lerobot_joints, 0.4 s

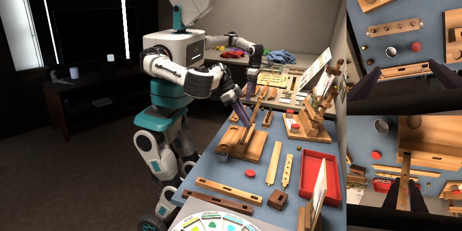R joints 89 32 -100 132 47 -90 102, 439 -90 162, 58 1 -81, -1 100 0, 23. L joints 81 73 -85 123 -94 88 -130, 366 318 137, 0 0 -100, 0 -100 0, 128. Torso joints 349. Base. Camera 616 -1109 669, -43 80 -43, 88 47 -1
{"right_j1.pos": 88.8, "right_j2.pos": 31.9, "right_j3.pos": -99.8, "right_j4.pos": 131.8, "right_j5.pos": 47.3, "right_j6.pos": -89.7, "right_j7.pos": 102.0, "right_grip.pos": 18, "left_j1.pos": 80.7, "left_j2.pos": 73.5, "left_j3.pos": -84.8, "left_j4.pos": 123.0, "left_j5.pos": -94.2, "left_j6.pos": 88.3, "left_j7.pos": -130.5, "left_grip.pos": 100, "t1.pos": 349.2, "forward.pos": 0.0, "left.pos": 0.0, "turn_left.pos": 0.0}

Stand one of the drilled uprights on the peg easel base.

{"right_j1.pos": 85.1, "right_j2.pos": 31.4, "right_j3.pos": -102.8, "right_j4.pos": 131.7, "right_j5.pos": 41.8, "right_j6.pos": -89.2, "right_j7.pos": 103.8, "right_grip.pos": 0, "left_j1.pos": 80.7, "left_j2.pos": 73.5, "left_j3.pos": -84.8, "left_j4.pos": 123.0, "left_j5.pos": -94.2, "left_j6.pos": 88.3, "left_j7.pos": -130.5, "left_grip.pos": 100, "t1.pos": 349.2, "forward.pos": 0.0, "left.pos": 0.0, "turn_left.pos": 0.0}
